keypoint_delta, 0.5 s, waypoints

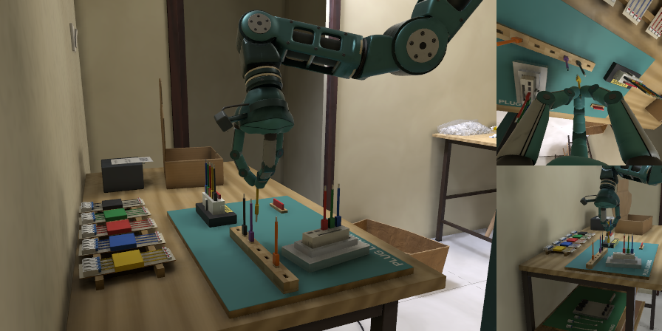R 17 167 661, -7 98 19, -26 -20 94, 0, tips 0 -7 152, 8 5 152, -7 4 153. Base. Camera 302, 0 21 98, 100 1 0

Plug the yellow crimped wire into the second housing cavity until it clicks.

R545485464500500504524501503t500504498i493496496m507496496 B500500500
